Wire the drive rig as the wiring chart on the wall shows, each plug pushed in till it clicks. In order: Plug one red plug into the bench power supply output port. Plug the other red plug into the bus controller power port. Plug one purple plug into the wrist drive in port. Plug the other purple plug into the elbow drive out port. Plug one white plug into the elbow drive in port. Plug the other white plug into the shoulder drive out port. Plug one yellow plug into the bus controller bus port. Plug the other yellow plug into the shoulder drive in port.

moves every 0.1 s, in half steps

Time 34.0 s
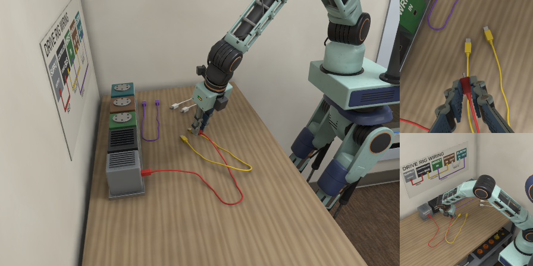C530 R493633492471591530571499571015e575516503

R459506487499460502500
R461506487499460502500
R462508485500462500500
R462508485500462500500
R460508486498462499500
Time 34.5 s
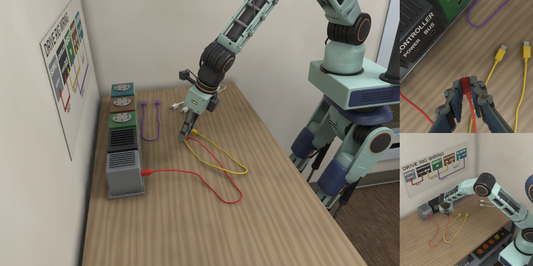C530 R482635488462591518540499591015e570517507

R461508487497462501500
R461508487497462501500
R462510485499462502500
R461512487500460500500
R465514489500460500500
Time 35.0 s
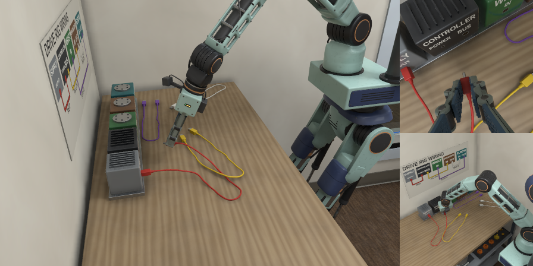C530 R472638484459591503505499600015e562520515

R462516489497462501500
R460524488497466501500
R458528489498474499500
R458522492500484500500
R462514494
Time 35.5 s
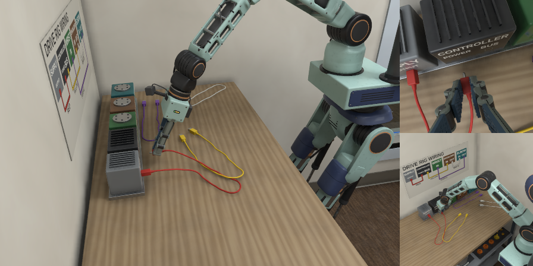C530 R461644482460591493482499598015e551529523

R479506497
R494500499
hold
hold
R493500496
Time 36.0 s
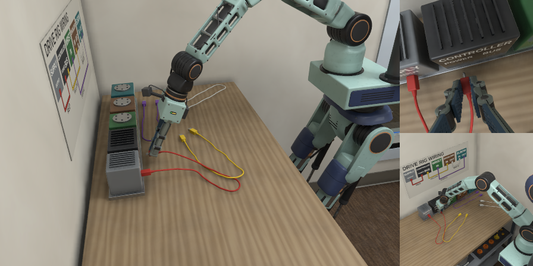C530 R459644481459591493482499598015e550531523

R487498495
R486498496
R488498497
R490500497
R490502497
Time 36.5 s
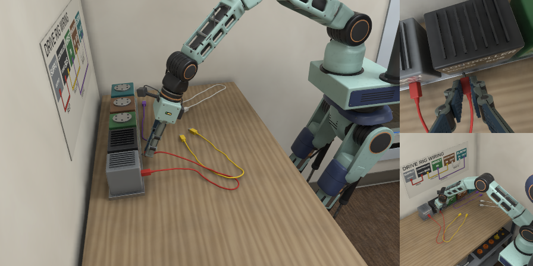C530 R455644480459591493482499598015e548534523

R488500497
R488498497
R494500499
R494498499499500502500
R496498500
